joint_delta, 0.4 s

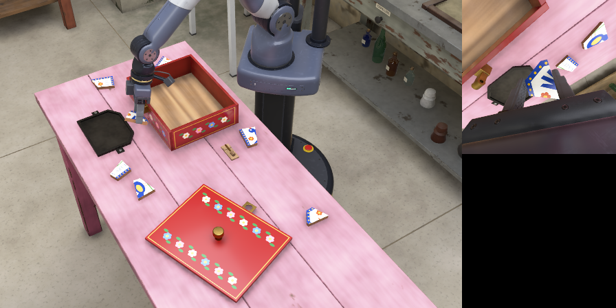R joints 45 43 86 6 36 17, 440 -366 133, 23 -14 -96, 90 40 15, 48. Torso joints 545. Base. Camera 1728 186 1363, -68 -14 -72, -19 98 -1

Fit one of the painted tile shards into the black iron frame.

R599641263434743309490 B500500500
